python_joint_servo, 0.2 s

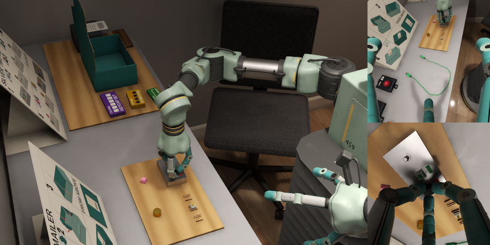R joints 83 46 -77 97 -135 121 72, 517 -265 54, 0 2 -100, -44 90 2, 12, tips 0 -14 147, 12 7 147, -13 8 147. L joints 74 50 -19 115 -108 111 -107, 439 185 343, 33 -76 -56, -82 -53 24, 142, tips 0 82 147, 71 -41 147, -71 -41 147. Torso joints 254. Base. Camera 887 660 1040, -31 -71 -63, -92 39 0
right.servo_j([1.446, 0.805, -1.337, 1.688, -2.355, 2.117, 1.261])
right.gripper.move(0.012)
right.move_thumb(0.000, -0.014, 0.147)
right.move_index(0.012, 0.007, 0.147)
right.move_middle(-0.013, 0.008, 0.147)
left.servo_j([1.287, 0.869, -0.326, 2.015, -1.881, 1.929, -1.876])
left.gripper.move(0.142)
left.move_thumb(0.000, 0.082, 0.147)
left.move_index(0.071, -0.041, 0.147)
left.move_middle(-0.071, -0.041, 0.147)
torso.move(0.254)
base.move(0.000, 0.000, 0.000)

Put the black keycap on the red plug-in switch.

right.gripper.move(0.000)
right.move_thumb(0.000, -0.012, 0.146)
right.move_index(0.011, 0.006, 0.146)
right.move_middle(-0.011, 0.005, 0.146)
